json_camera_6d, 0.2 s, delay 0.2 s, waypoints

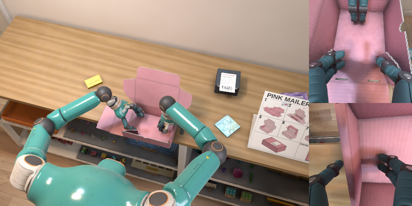R 87 134 1612, 13 55 82, -95 -17 27, 73, tips 0 -46 146, 12 44 147, -12 45 147. L -87 91 1620, 59 56 58, -29 82 -49, 66, tips 0 42 146, 12 -41 147, -12 -41 147. Base. Camera 1459, -4 -54 -84
{"right": {"position": [0.087, 0.134, 1.612], "rotation": [-0.292, 0.814, -0.502, -0.947, -0.172, 0.271], "gripper": 0.073, "thumb": [0.000, -0.046, 0.146], "index": [0.012, 0.044, 0.147], "middle": [-0.012, 0.045, 0.147]}, "left": {"position": [-0.087, 0.091, 1.620], "rotation": [0.753, -0.128, -0.646, -0.285, 0.821, -0.495], "gripper": 0.066, "thumb": [0.000, 0.042, 0.146], "index": [0.012, -0.041, 0.147], "middle": [-0.012, -0.041, 0.147]}, "base": [0.000, 0.000, 0.000]}

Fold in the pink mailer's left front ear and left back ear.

{"right": {"position": [0.087, 0.141, 1.621], "rotation": [-0.304, 0.810, -0.502, -0.939, -0.167, 0.301], "gripper": 0.083, "thumb": [0.000, -0.046, 0.146], "index": [0.012, 0.056, 0.147], "middle": [-0.012, 0.054, 0.147]}, "left": {"position": [-0.132, 0.093, 1.613], "rotation": [0.753, -0.129, -0.645, -0.285, 0.820, -0.497], "gripper": 0.057, "thumb": [0.000, 0.037, 0.145], "index": [0.012, -0.036, 0.146], "middle": [-0.012, -0.036, 0.147]}, "base": [0.000, 0.000, 0.000]}
